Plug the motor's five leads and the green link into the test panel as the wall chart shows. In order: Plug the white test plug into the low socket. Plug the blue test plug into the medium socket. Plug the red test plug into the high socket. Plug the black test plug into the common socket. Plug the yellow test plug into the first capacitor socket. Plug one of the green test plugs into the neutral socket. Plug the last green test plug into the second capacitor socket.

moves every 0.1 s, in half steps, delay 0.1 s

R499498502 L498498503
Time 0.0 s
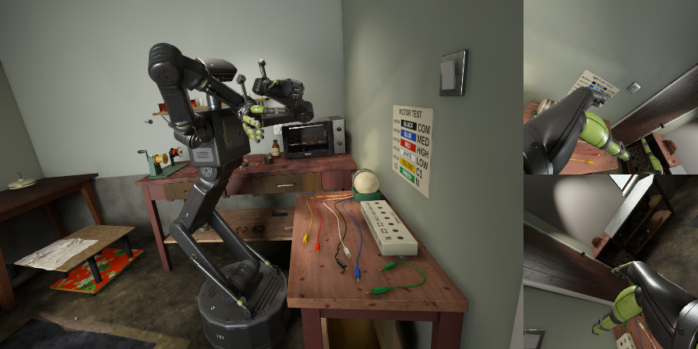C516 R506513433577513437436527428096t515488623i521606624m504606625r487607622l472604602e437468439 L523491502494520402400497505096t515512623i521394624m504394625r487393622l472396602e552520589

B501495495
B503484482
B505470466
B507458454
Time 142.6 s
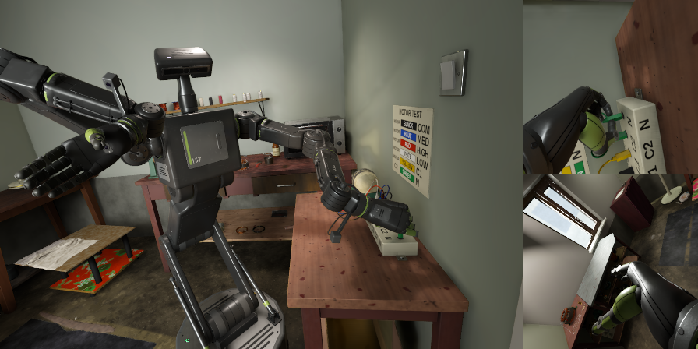C516 R422512346525513404406527479096t515488623i521606624m504606625r487607622l472604602e369470390 L587599409563559550438500578001t518466606i519443608m506457569r490460561l479460555e544542476

Lt500494497i501507497m500500497r500499497l500499498
Lm500500497l500499498
Lm500499498
Lt501492496i502509495m500499498r499499499l500499499
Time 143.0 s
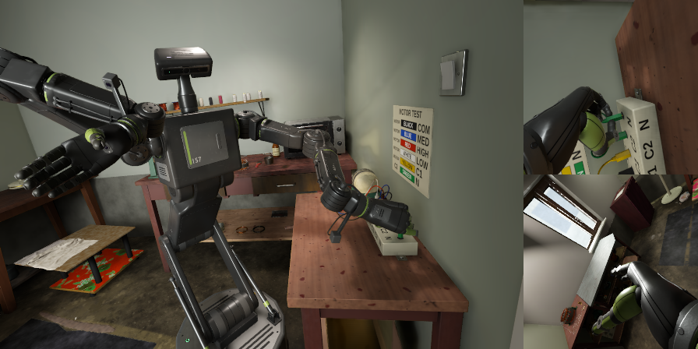C516 R422512346525513404406527479096t515488623i521606624m504606625r487607622l472604602e369470390 L587599409563559550438500578001t518466606i518443608m506457564r490459557l479459552e544542476

L504500505t501491496m500499499l500499499
L506500506i502510495m500499499r500499499
L506500506r500499499
L506500506
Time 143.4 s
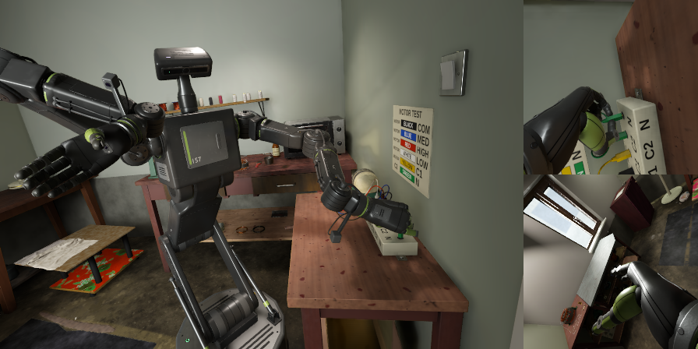C516 R422512346525513404406528479096t515488623i521606624m504606625r487607622l472604602e369470390 L587599409563559550438500578002t518466606i519443608m506455563r490458556l478458551e544542476

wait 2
Lt501485492i502515491r500499500
Lt502482489i503518488
L504504508t502481489
L506506506i504518488
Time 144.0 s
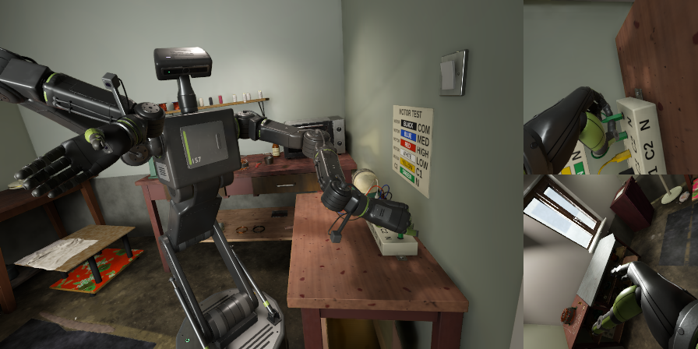C516 R422512346525513404406528479096t515488623i521606624m504606625r487607622l472604602e369470390 L587599409563559550438500578002t518466606i519444608m506455563r490457556l478458551e544542476

L506508506
L506512506
L506516506
L504520508500500500500
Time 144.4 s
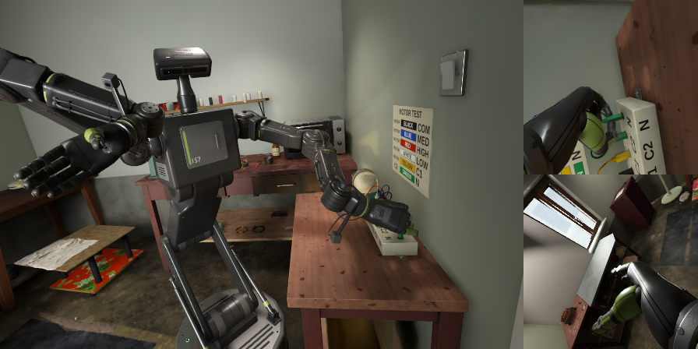C516 R422512346525513404406528479096t515488623i521606624m504606625r487607622l472604602e369470390 L587599409563559550438500578001t517466606i519444608m506455563r490457556l478458551e543543476

L504522508
L506524506
L506522506
hold
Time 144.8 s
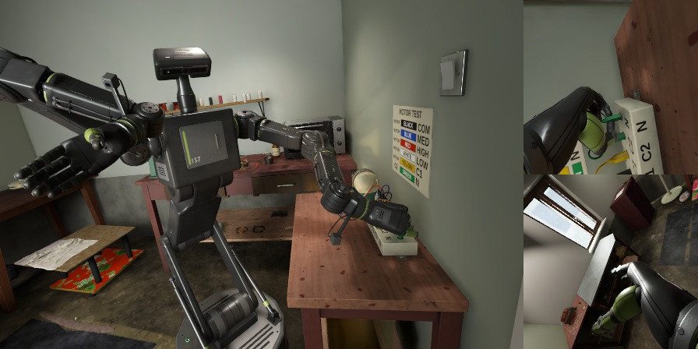C516 R422512346525513404406528479096t515488623i521606624m504606625r487607622l472604602e370470390 L587600409563559550438501578001t516465606i518443608m506455563r490457556l478458551e543544476

hold
hold
L507514507
L506508506
L506502506
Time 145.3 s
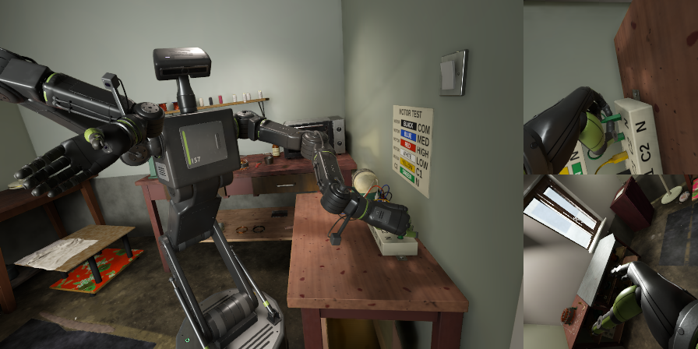C516 R422512347525513404406528479096t515488623i521606624m504606625r487607622l472604602e370470390 L587601409563559550438501578001t516465606i518443608m506455563r490457556l478458551e543544476

L504496505e503490499
L504492505
L504490505
hold
